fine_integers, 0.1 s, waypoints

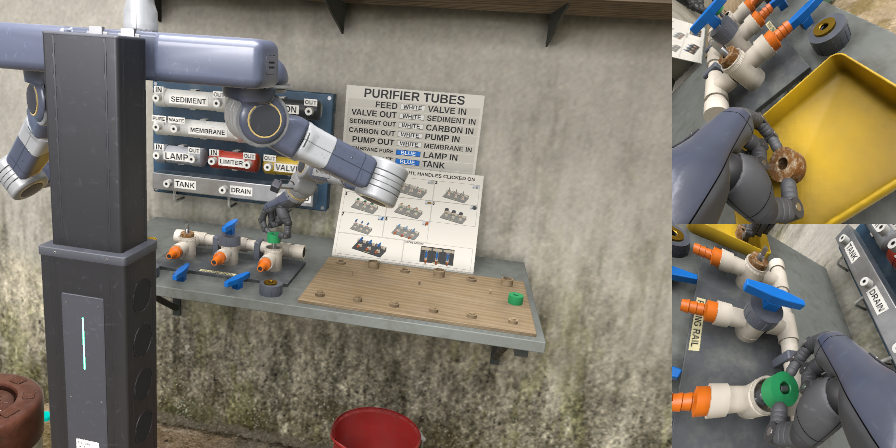R 493 -131 100, 0 0 -100, 49 87 0, 19, tips 17 23 107, 17 69 108, 6 45 63, -10 42 56, -22 41 51. L 483 307 12, 0 0 -100, -1 100 0, 19, tips 17 -23 107, 17 -70 107, 6 -45 63, -10 -43 56, -22 -42 51. Base. Camera -1054 -605 582, 95 19 -26, 21 -97 7
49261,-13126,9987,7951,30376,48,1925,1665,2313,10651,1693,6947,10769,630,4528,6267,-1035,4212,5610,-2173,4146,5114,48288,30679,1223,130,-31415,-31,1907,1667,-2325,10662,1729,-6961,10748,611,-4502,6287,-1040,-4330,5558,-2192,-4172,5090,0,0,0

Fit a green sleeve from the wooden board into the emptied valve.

49243,-13079,7297,7948,30358,44,431,1640,2802,10523,1808,6216,10523,633,4457,6246,-1056,4237,5576,-2109,4073,5124,48235,30598,1161,134,-31416,-56,440,1756,-2918,10511,1791,-6420,10618,613,-4510,6289,-1063,-4365,5527,-2117,-4079,5187,26,87,6
